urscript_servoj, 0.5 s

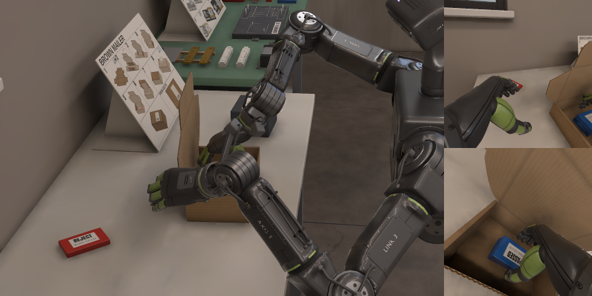R joints 112 17 -107 105 70 -71 89, 490 9 855, 0 -1 -100, 100 8 0, 77, tips 15 0 124, 21 93 125, 4 93 126, -12 93 121, -27 94 108. L joints 44 50 -5 105 74 -80 40, 527 280 962, 15 -62 -77, -99 -7 -14, 77, tips 15 -1 124, 21 -93 125, 4 -93 125, -13 -94 122, -27 -95 107. Torso joints 253. Base. Camera 202 1536 1724, 17 -87 -45, -98 -17 -4
servoj([1.9535, 0.2944, -1.8713, 1.8316, 1.2164, -1.2458, 1.5598]) # right
rq_move(50) # right
set_thumb([0.015, 0.000, 0.124]) # right
set_index([0.021, 0.093, 0.125]) # right
set_middle([0.004, 0.093, 0.126]) # right
set_ring([-0.012, 0.093, 0.121]) # right
set_little([-0.027, 0.094, 0.108]) # right
servoj([0.7752, 0.8760, -0.0913, 1.8246, 1.2932, -1.4030, 0.7002]) # left
rq_move(52) # left
set_thumb([0.015, -0.001, 0.124]) # left
set_index([0.021, -0.093, 0.125]) # left
set_middle([0.004, -0.093, 0.125]) # left
set_ring([-0.013, -0.094, 0.122]) # left
set_little([-0.027, -0.095, 0.107]) # left
set_torso([0.253])
set_base([0.000, 0.000, 0.0000])

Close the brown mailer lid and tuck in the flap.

servoj([2.0596, 0.6048, -1.7850, 1.9379, 1.3587, -1.1572, 1.1898]) # right
rq_move(49) # right
set_thumb([0.015, 0.001, 0.124]) # right
set_middle([0.004, 0.094, 0.126]) # right
set_little([-0.027, 0.095, 0.107]) # right
servoj([0.7756, 0.8754, -0.0918, 1.8251, 1.2922, -1.4024, 0.7004]) # left
rq_move(51) # left
